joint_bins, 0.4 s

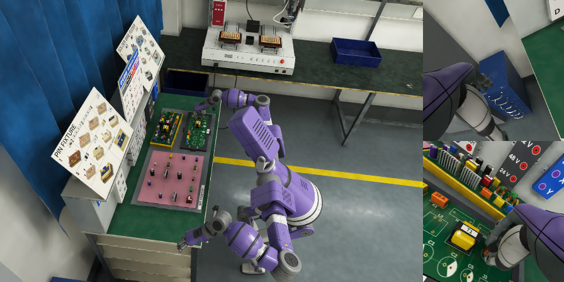R joints 102 94 -73 86 96 -48 -6, 485 -565 56, 2 1 -100, 100 -7 2, 12, tips 15 33 124, 24 59 126, 6 61 125, -10 43 56. L joints 77 104 -22 129 -96 74 -131, 420 380 197, 0 0 -100, -97 -26 0, 96, tips 15 12 123, 21 -106 124, 4 -106 125, -13 -107 122. Torso joints 300. Base. Camera 373 950 1480, 1 -68 -73, -100 -7 6

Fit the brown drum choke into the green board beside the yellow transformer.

127 127 127 127 129 130 127 0 128 128 128 128 128 128 128 128 128 128 128 128 127 127 129 128 128 129 128 255 128 128 128 128 128 128 128 128 128 128 128 128 128 128 128 128
